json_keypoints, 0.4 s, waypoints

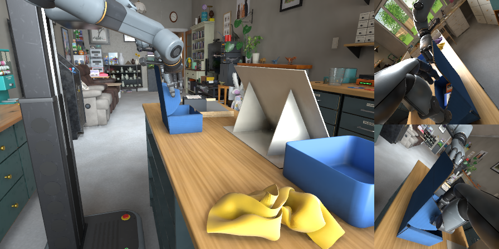R 371 -159 970, 16 21 -97, 23 94 24, 0, tips 17 37 123, 24 52 124, 6 50 124, -13 48 120. L 370 49 1016, 10 -19 -98, -9 98 -20, 71, tips 18 2 122, 27 -85 125, 6 -85 125, -13 -40 66. Base. Camera 194 -1040 1096, 25 93 -27, 97 -26 -1
{"right": {"points": [352.3, -184.1, 1085.5, 368.7, -168.8, 967.2, 373.3, -149.9, 971.9], "thumb": [17.2, 37.0, 122.8], "index": [23.9, 52.0, 123.8], "middle": [5.6, 49.5, 124.2], "ring": [-12.7, 48.2, 119.9]}, "left": {"points": [358.9, 71.8, 1133.2, 366.3, 93.1, 1006.8, 374.4, 4.3, 1025.1], "thumb": [17.6, 2.3, 121.7], "index": [27.1, -85.3, 124.7], "middle": [5.6, -85.2, 124.5], "ring": [-13.1, -40.1, 65.7]}, "base": [0.0, 0.0, 0.000]}

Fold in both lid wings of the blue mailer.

{"right": {"points": [345.3, -189.3, 1084.4, 363.8, -175.6, 966.2, 373.6, -158.9, 971.4], "thumb": [20.7, 59.5, 113.7], "index": [23.0, 38.8, 117.6], "middle": [5.6, 43.0, 120.7], "ring": [-12.6, 46.7, 119.1]}, "left": {"points": [347.4, 73.1, 1144.1, 344.2, 91.4, 1018.7, 372.3, 15.9, 1033.7], "thumb": [16.9, -7.2, 123.8], "index": [27.4, -86.1, 124.7], "middle": [5.6, -86.2, 124.5], "ring": [-13.3, -40.1, 65.8]}, "base": [-0.1, 0.0, 0.000]}
